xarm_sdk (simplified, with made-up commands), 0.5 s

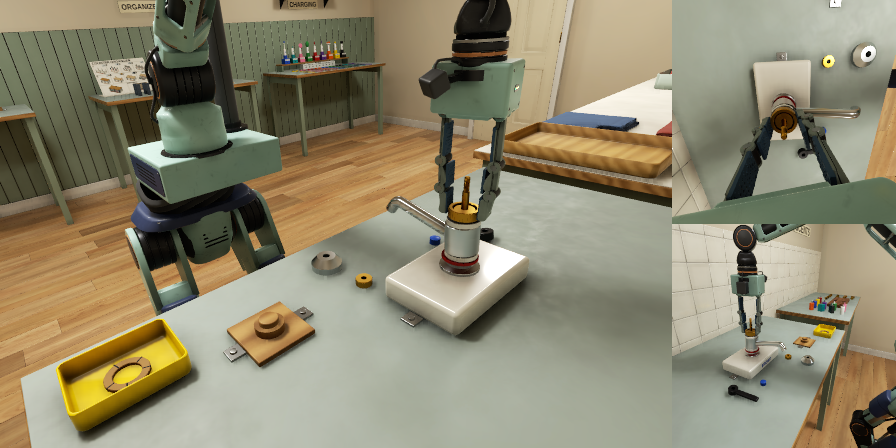R 588 154 150, 0 0 -100, -98 -21 0, 42. Base. Camera 862 -307 374, -70 57 -44, 65 75 -6
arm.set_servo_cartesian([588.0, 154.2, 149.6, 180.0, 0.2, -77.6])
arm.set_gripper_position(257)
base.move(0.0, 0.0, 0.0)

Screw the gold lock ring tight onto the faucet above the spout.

arm.set_servo_cartesian([588.9, 153.1, 149.6, 179.9, 0.4, -141.5])
arm.set_gripper_position(203)
